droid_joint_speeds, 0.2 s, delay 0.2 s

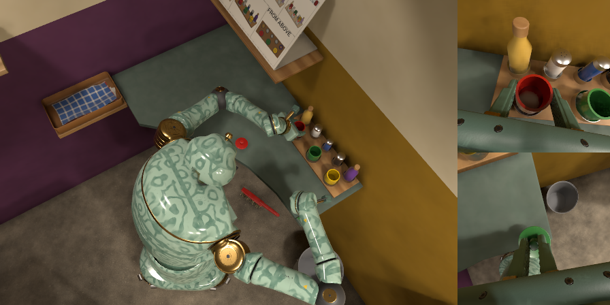R joints 126 55 -99 134 -122 102 46, 450 -206 61, 24 0 -97, 2 -100 0, 15. L joints 82 26 -60 114 73 -123 -74, 623 104 73, 72 -1 -69, -2 -100 0, 51. Torso joints 180. Base. Camera -15 -384 1451, 22 34 -91, 88 -47 3

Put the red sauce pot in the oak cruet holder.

[0.00, 0.00, 0.00, 0.00, 0.00, 0.00, 0.00, 1.00, -0.04, 0.01, -0.02, 0.02, -0.05, 0.03, 0.00, 0.59, 0.000, 0.000, 0.000, 0.00]
